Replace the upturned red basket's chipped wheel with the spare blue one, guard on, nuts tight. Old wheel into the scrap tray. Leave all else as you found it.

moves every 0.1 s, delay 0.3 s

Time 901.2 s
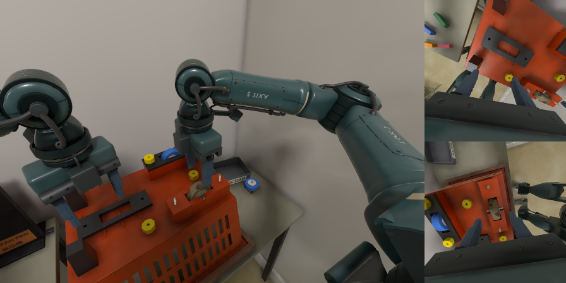C535 R492580330500600500555500417060e566541334 L447579306500600500569500572071e389531258

hold
R500504501500500500478
R500509501
R500517500
R500521500
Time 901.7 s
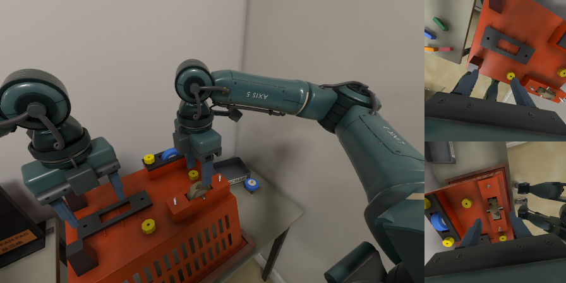C535 R492580330500600500555500417060e566541334 L447579305500600500573500569071e388531258

R500521500
R500518500
R500514500
R499510500
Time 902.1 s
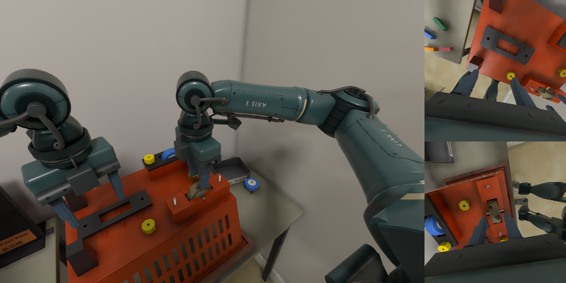C535 R492586330500600500555500417038e566544333 L447579305500600500572500569071e388531258

R500506500
hold
hold
R500500500500500500481
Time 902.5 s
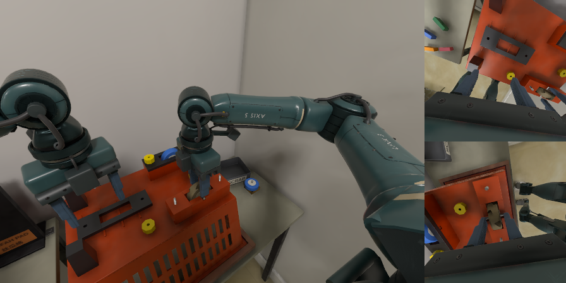C535 R492592331500600500555500417038e567547333 L447579305500600500572500569071e388531258

hold
hold
hold
hold
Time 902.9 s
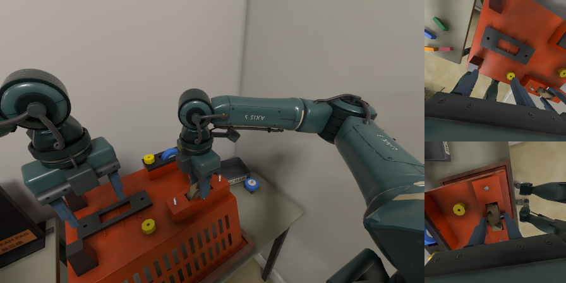C535 R492593330500600500555500417034e567547333 L447579305500600500572500569071e388531258

hold
R500494500
R500488500
R499481501
R499477500
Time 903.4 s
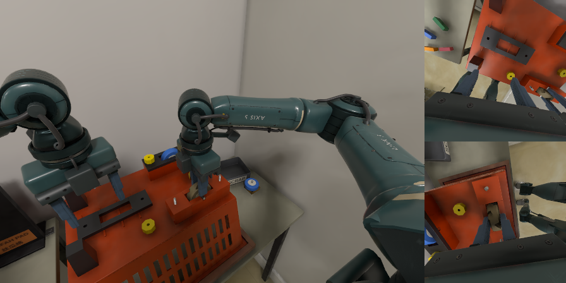C535 R492593330500600500555500417023e567547333 L447579305500600500572500569071e388531258

R500470500
R501466500
R500471500e498484500
R500481500e498484499
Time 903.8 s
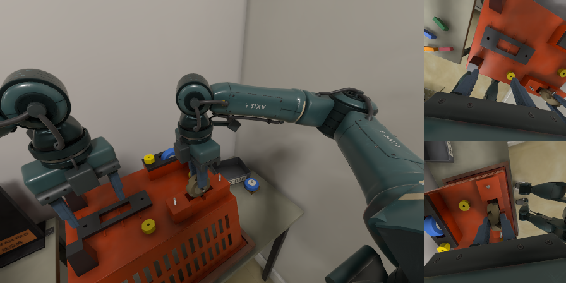C535 R492585330500600500555500417023e566544333 L447579305500600500572500569071e388531258

R500491500
hold
hold
hold
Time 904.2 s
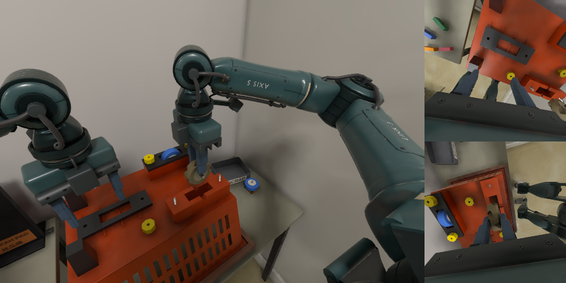C535 R492574330500600500555500417023e565537333 L447579305500600500572500569071e388531258

R503501505
R508501512501501500500
R517501523503502501500
R524502532504502502500
R530502538504503502500
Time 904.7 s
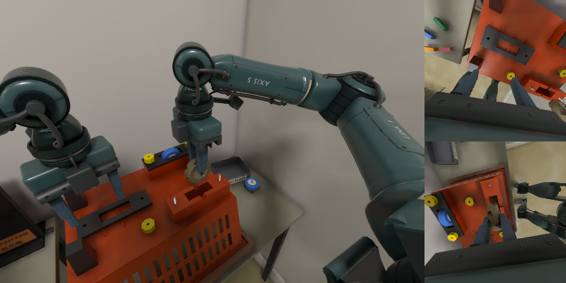C535 R492574331500600500556500417023e566537333 L447578305500600500572500569071e389531258

R532502542505503502500
R533502544506503502500
R533503544506503502500
R532506544506504502500e522501489
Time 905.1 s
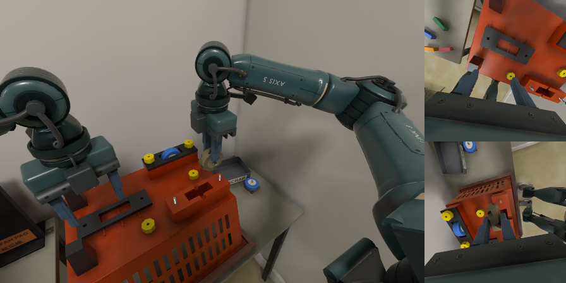C535 R502574343498600505553505415023e575539331 L447578305500600500572500569071e388531258

R530510545506504502500
R525517545506504503500
R520525543507505503500 L500501500
R513532541508505503500
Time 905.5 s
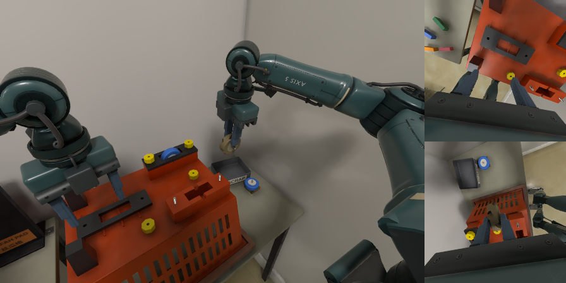C535 R516576361495599513548513413023e585541326 L447579305500600500572500569071e388531258

R507537538508505503500
R503541536507504503500
R500542535507504504500
R499543535507505504500
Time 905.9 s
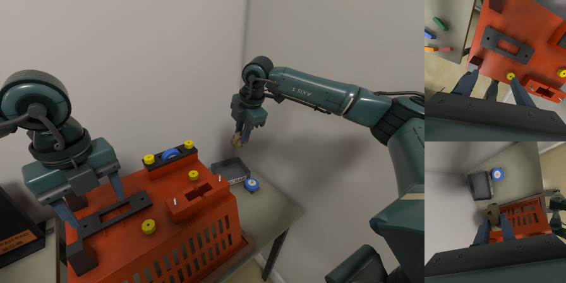C535 R525586379492597522542523412023e589544323 L447579305500600500572500569071e388531258

R500543534508505503500
R499543534508504503500
R499543534507504504500
R499543534507505504500
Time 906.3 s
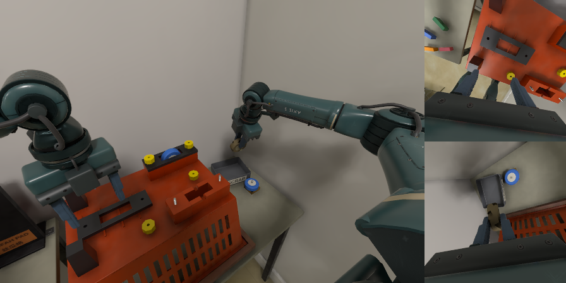C535 R526603394490594532535533412023e587550325 L447579305500600500572500569071e388531258

R500542534507505504500
R499540531507504503500
R499535528506504503500
R498526520505503502500
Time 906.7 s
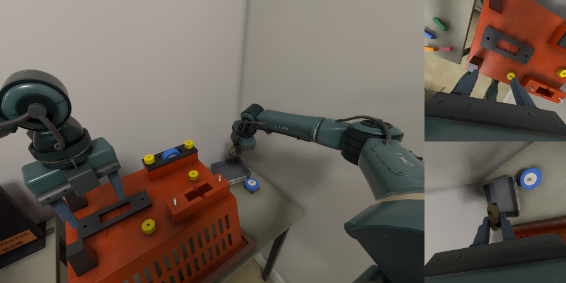C535 R527621408488590542528544414023e580558327 L447579305500600500572500569071e388531258

R498516513503502502500
R498507506502501501500
hold
hold
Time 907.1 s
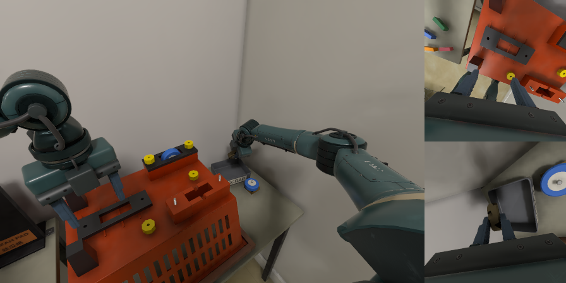C535 R528635420488586550522551417023e569566329 L447579305500600500572500569071e388531258

hold
hold
hold
R497503497
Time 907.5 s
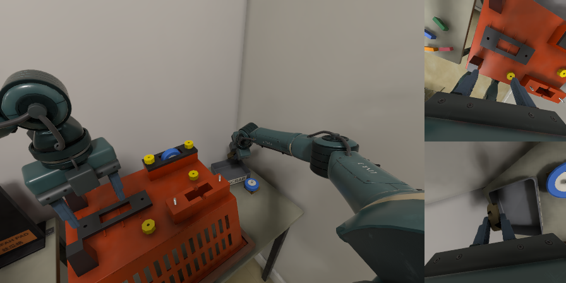C535 R528637422488585551520553418023e567568330 L447579305500600500572500569071e388531258

R494507493
R491516487
R490523485
R493529488
R496530494
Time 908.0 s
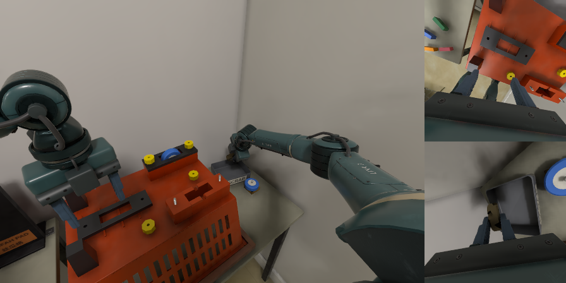C535 R526639420488585552520553418023e567568329 L447579305500600500572500569071e388531258

R499525498
R500517500
R500510500
R500507500
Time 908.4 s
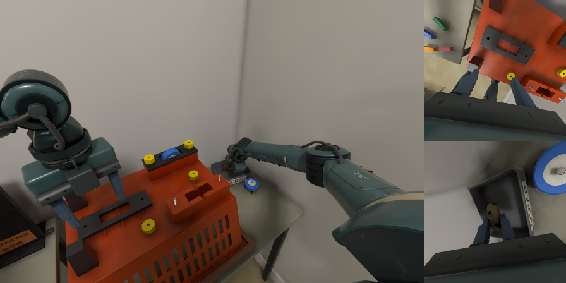C535 R523651416488585551521553418023e565573328 L447579305500600500572500569071e388531258

R501504500
R500502500
hold
hold
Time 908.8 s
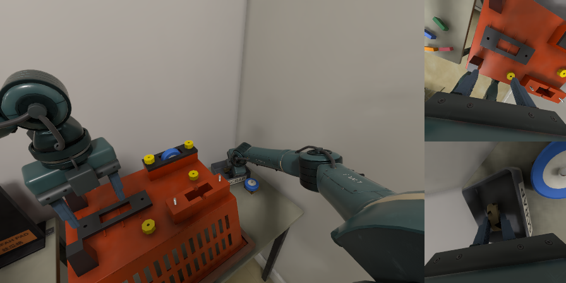C535 R523655416488585551520553418023e562576328 L447579305500600500572500569071e388531258

R500501500499500500513
hold
hold
hold
R500499499
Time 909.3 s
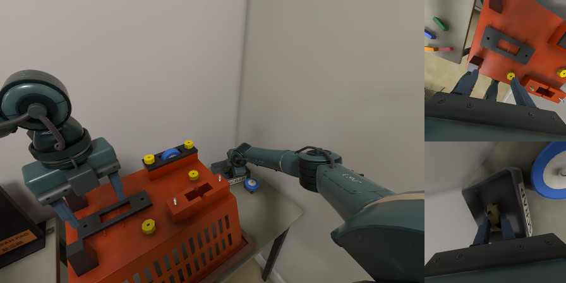C535 R523655416488585551520553418026e561576328 L447579305500600500572500569071e388531258

R500495497
R501491495
R502487493
R503484491500500500540e520486501
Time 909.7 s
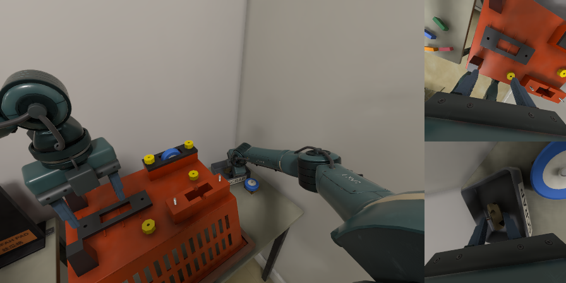C535 R523656416488585551520552417036e561576328 L447579305500600500572500569071e388531258

R503481491500500500540
R502479492500500500540
R502470493500500500540
R504464493498499499533
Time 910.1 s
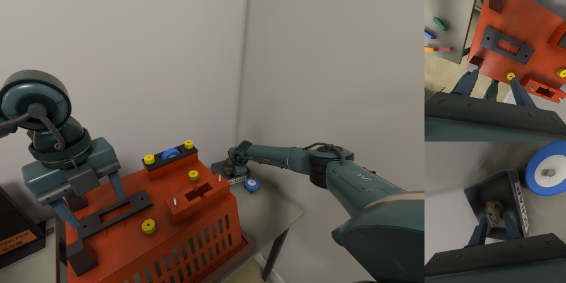C535 R524651413488585551520553417039e568572328 L447579305500600500572500569071e388531258

R512471489493495497500
R520488484486491494500
R529506481480487491500
R533518480477484489500
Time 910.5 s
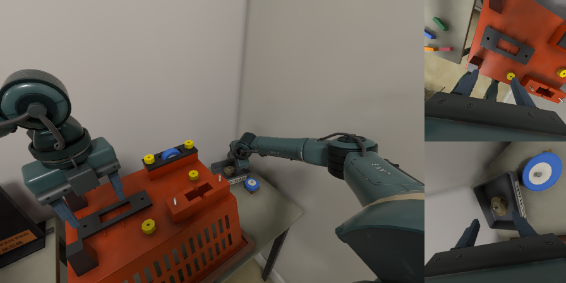C535 R525639410488585551521552417075e576565327 L447579305500600500572500569071e388531258

R532523479477484490500
R530520481478486491500
R522514486484490493500
R514509491490493495500
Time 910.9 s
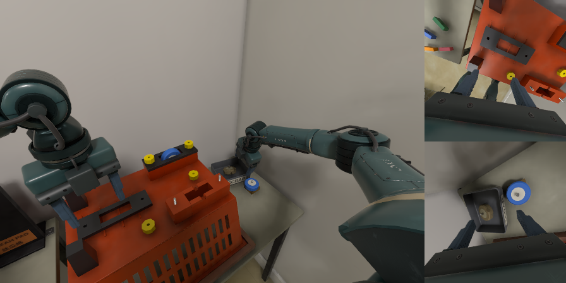C535 R536639402492596526540527412090e578563327 L447579305500600500572500569071e388531258

R507504495495496497500
hold
hold
hold
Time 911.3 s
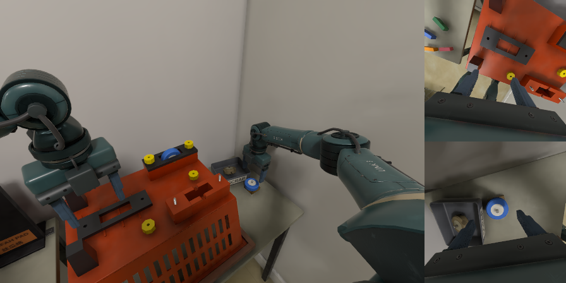C535 R545645396499600501555501416090e571565329 L447579305500600500572500569071e388531258

R500502501500497500485
R499503501500492500500
R499506500501485500500
R500509500501478500500
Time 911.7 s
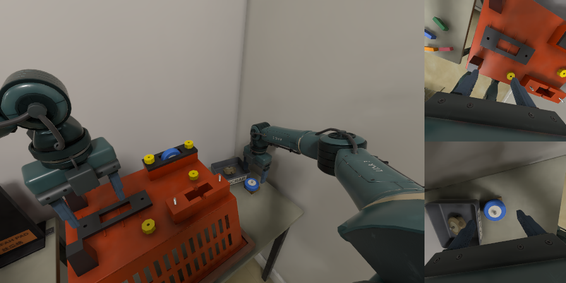C535 R546645395500600499556499417089e570566329 L447579305500600500572500569071e388531258

R500513500500471500500
R499514500500468500500
R499514500500471500500
R500514500500477500500
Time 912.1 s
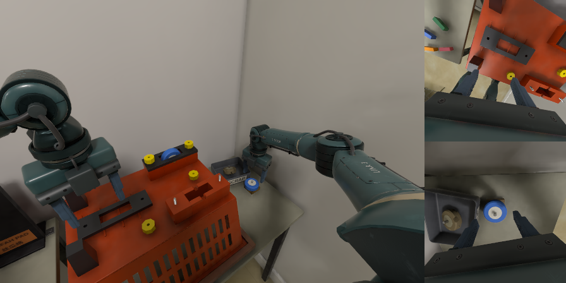C535 R546648396500600500575500434075e569567329 L447579305500600500572500569071e388531258

R500518500500486500500
R500521500
R499519500500499500500
R500515500500500500483
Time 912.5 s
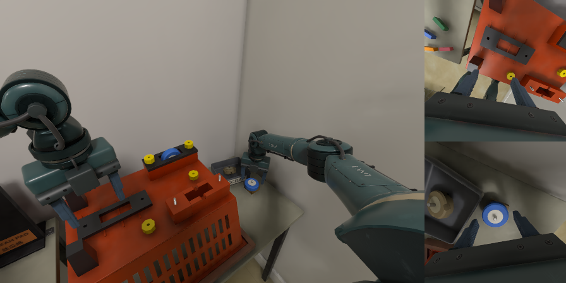C535 R545654396500600500594500466075e565570329 L447579305500600500572500569071e388531258

R500508500
hold
hold
hold
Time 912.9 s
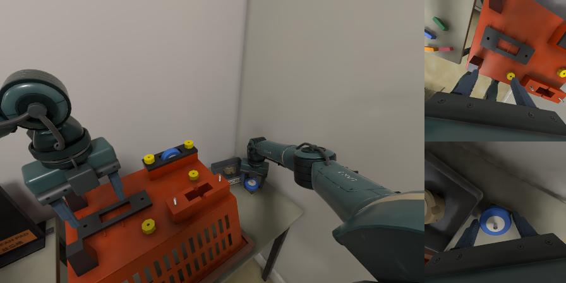C535 R545662396500600500595500468067e558575329 L447579305500600500572500569071e388531258

hold
R500494500
R500488500
R500478500
R500473500
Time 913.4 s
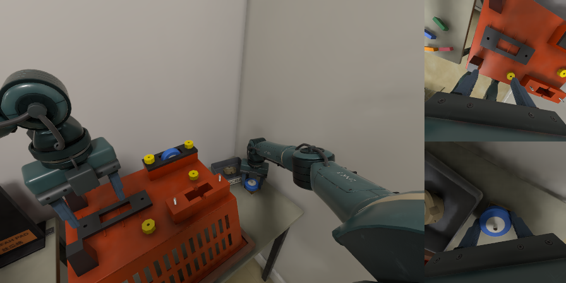C535 R545662395500600500595500468062e558575329 L447579305500600500572500569071e388531258

R500475500500500501500
R500482500
R500490500
hold
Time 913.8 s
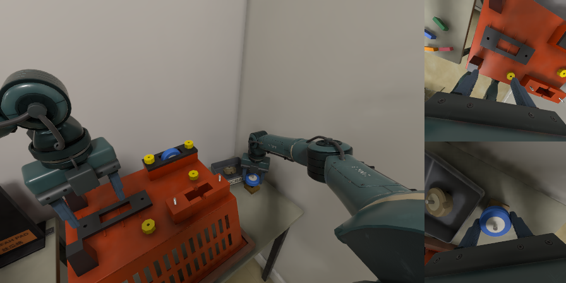C535 R545653395500600500595500468062e565570329 L447579305500600500572500569071e388531258

R500500500
hold
R499499500
R498494499500501500500
R497486499499503501500
